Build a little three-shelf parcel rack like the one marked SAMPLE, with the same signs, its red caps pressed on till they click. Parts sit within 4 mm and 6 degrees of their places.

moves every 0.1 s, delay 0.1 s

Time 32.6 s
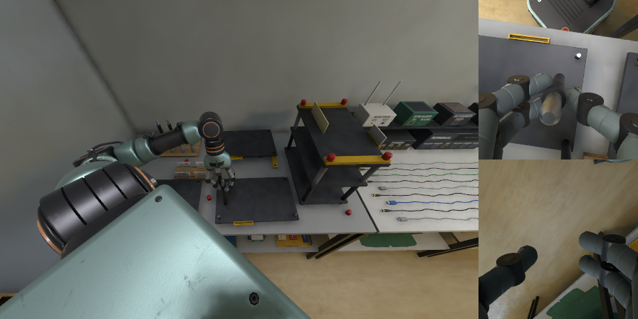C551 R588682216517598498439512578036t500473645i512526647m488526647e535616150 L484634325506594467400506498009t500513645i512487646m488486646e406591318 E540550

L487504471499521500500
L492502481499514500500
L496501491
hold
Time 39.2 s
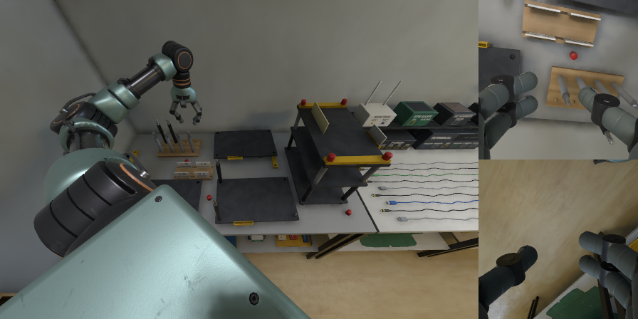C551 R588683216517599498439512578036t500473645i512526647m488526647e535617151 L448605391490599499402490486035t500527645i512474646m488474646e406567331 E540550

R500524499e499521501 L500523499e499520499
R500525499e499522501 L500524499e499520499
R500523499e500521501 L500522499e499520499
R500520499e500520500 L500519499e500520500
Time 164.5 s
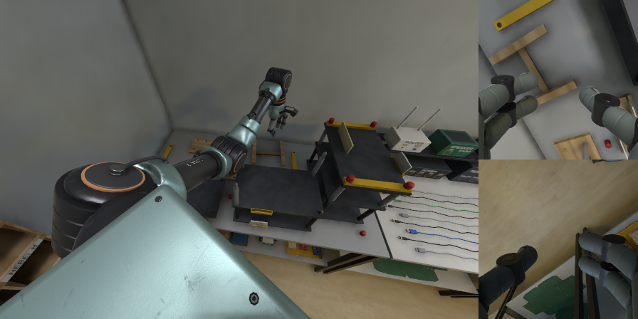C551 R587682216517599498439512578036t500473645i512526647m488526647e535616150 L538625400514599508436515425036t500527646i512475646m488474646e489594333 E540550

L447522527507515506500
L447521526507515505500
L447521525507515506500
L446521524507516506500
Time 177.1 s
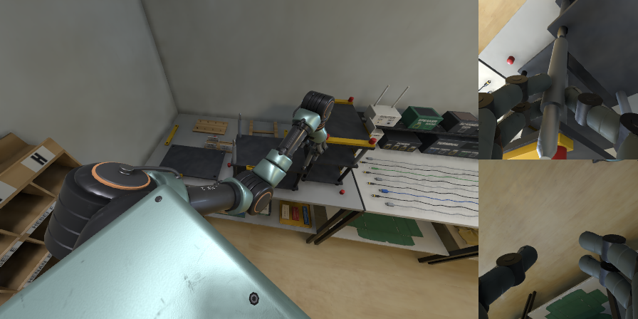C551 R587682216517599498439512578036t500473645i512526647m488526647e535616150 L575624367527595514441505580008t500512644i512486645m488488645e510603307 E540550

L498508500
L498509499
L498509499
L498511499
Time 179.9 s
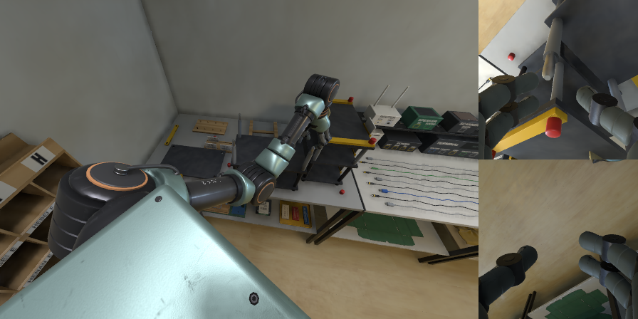C550 R587682216517599498439512578036t500473645i512526647m488526647e534616151 L571609372530594516443504582030t500524645i512477646m488477646e508598314 E540550

L452505530504509499500t500497499m500503499
L444522527502510501500t500486495i500510497m500511497
L442529521501510503500t500497499i500502499m500503499
L443531517499510504500t500489497i500508498m500508498
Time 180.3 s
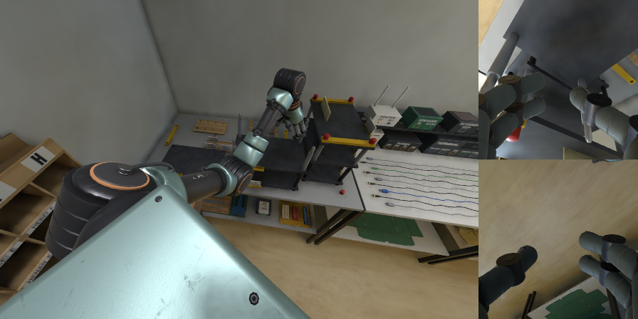C551 R587682216517599498439512578036t500473645i512526647m488526647e535616150 L550616382531594515455500589014t500515642i512483645m488484645e491605322 E540550

L449530514499509504500t500507503i500497502m500496502
L458525510498507504500
L471517505498505504500t500508503
L485508502
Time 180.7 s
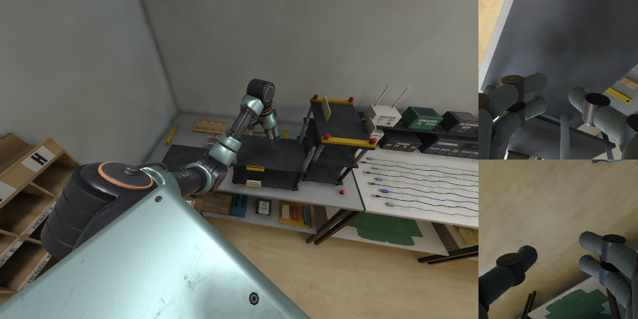C551 R588682216517598498439512578036t500473645i512526647m488526647e535616150 L532626387527596510465500594022t500520645i512481646m488481646e475609326 E540550

hold
Lm500499500
hold
hold
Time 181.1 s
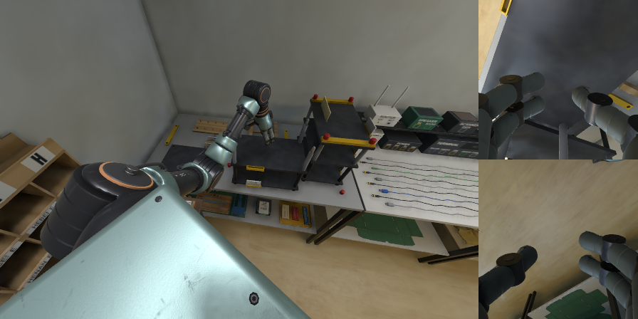C551 R587682216517599498439512578036t500473645i512526647m488526647e535616150 L531627387526596509465500594023t500521646i512481646m488480647e473609326 E540550

hold
B502502500
B509508500
B519517500
B529526500
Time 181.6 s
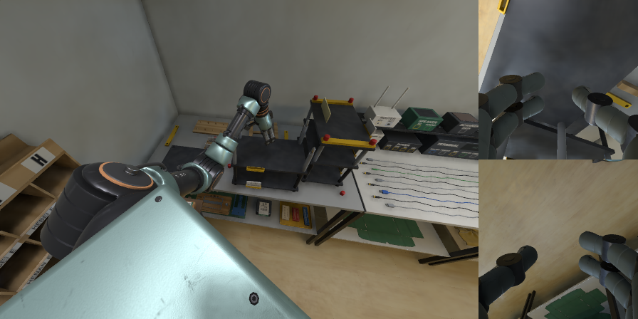C550 R588683217517599499439512578036t500473645i512526647m488526647e535616153 L531626388526596510465500594023t500521646i512481646m488480647e474609329 E540550

B537534500
B544539500
B547543500
B548543500
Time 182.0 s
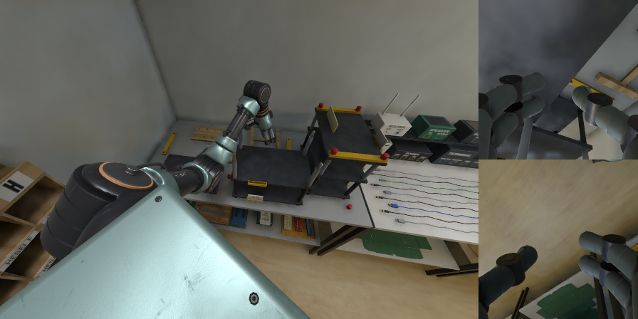C551 R588682216517599498439512578036t500473645i512526647m488526647e535616150 L531627387526596509465500594023t500521646i512481646m488480647e474609326 E540550

B547543500
B544539500
B538534501
B530527501
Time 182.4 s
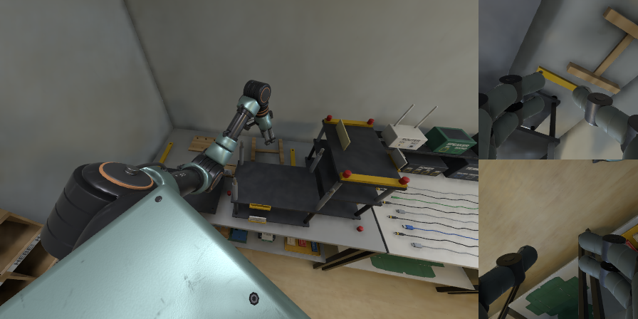C551 R587682215517598498439513578036t500473645i512526647m488526647e535616149 L531627387526596509465501594023t500521646i512481646m488480647e474609325 E540550

B520518500
B510509500
hold
hold
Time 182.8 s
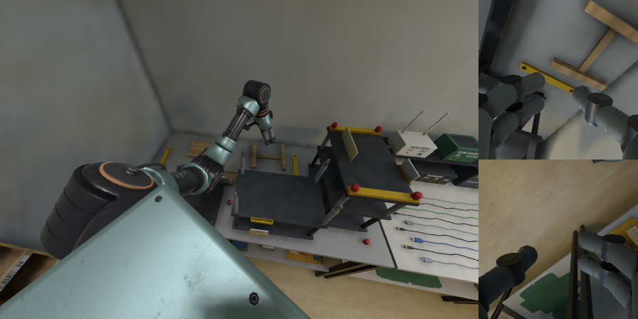C551 R587682214517598497439513578036t500473645i512526647m488526647e535616148 L531627386526596509465501594023t500521646i512481646m488480647e473609324 E540550

hold
hold
hold
hold
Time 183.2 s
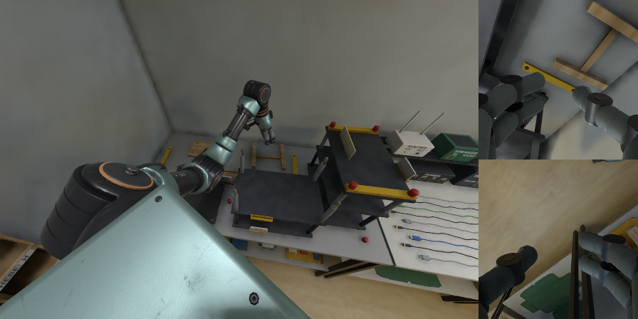C551 R588682216517599498439512578036t500473645i512526647m488526647e535616151 L531627387526596509465500594023t500521646i512481646m488480647e474609326 E540550

hold
hold
hold
hold
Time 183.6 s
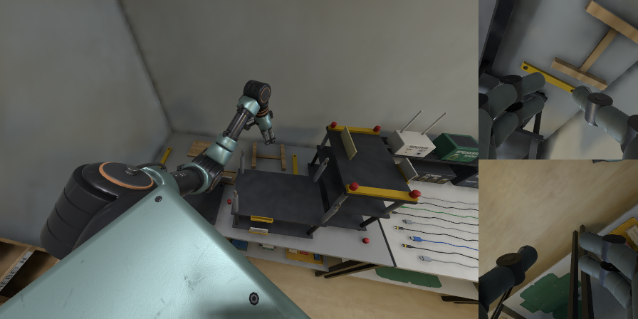C551 R587682216517599498439512578036t500473645i512526647m488526647e535616150 L531627387526596509465500594023t500521646i512481646m488480647e474609326 E540550

L489507499500502501500
L478515498499505502500
L464524497499507504500
L453530496499509505500
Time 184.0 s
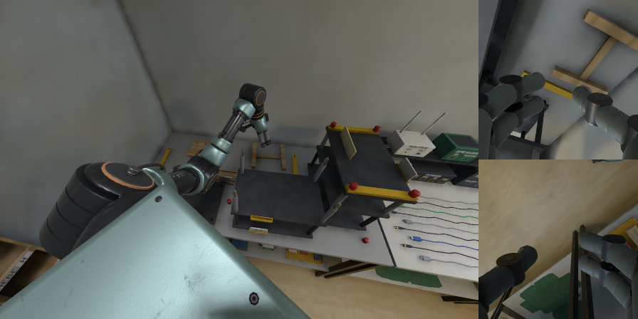C551 R587682216517599498439512578036t500473645i512526647m488526647e535616150 L523633386524597507471500596023t500521646i512481646m488480647e465611325 E540550

L448534495498510505500
L448534495498510505500
L449535495498511506500
L448536495498511506500
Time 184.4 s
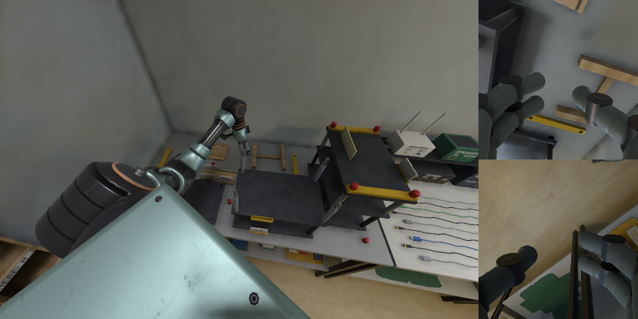C551 R588682216517598498439512578036t500473645i512526647m488526647e535616150 L502648385517599501485501599023t500521646i512481646m488480647e446612323 E540550

L448536496498511506500
L448535496499510506500
L448535495499510506500
L448535494498510506500
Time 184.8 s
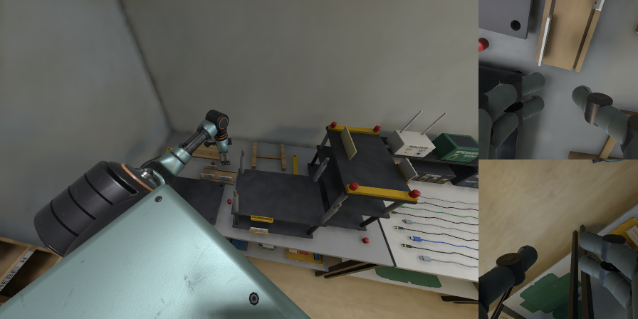C551 R588682216517599498439512578036t500473645i512526647m488526647e535616150 L479663383508600497501503600023t500521646i512481646m488480647e430610319 E540550

L451534495498510505500
L454531495499510505500
L464524496499508504500
L475516497499505503500
